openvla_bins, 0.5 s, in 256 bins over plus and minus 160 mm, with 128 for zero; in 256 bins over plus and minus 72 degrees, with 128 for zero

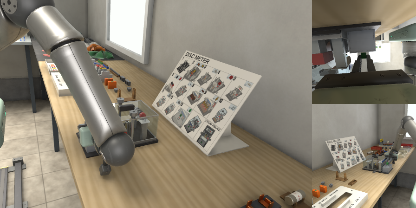R -199 61 690, -50 -18 85, -86 11 -49, 15. Base. Camera 414, 10 -92 -38

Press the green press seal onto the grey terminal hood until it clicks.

127 135 132 128 128 128 19 128 128 128
